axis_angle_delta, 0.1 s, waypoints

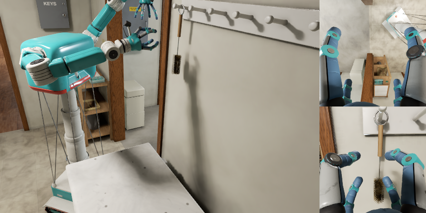R 647 -147 695, 68 69 25, 62 -36 -69, 60, tips 0 -37 123, 36 0 123, 0 37 123, -37 0 123. L 457 282 734, 0 0 -100, 0 -100 0, 126, tips 0 73 123, 73 0 123, 0 -73 123, -73 0 123. Camera 982 -1176 883, -24 86 -46, 96 29 5

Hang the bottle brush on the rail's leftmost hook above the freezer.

right position: 0.1 0.2 -0.1; rotation: -0.29 0.49 0.82 0.2; gripper: 5.9; thumb: 0.0 0.0 0.0; index: 0.0 0.0 0.0; middle: 0.0 0.0 0.0; ring: 0.0 0.0 0.0
left position: 0.1 0.1 0.0
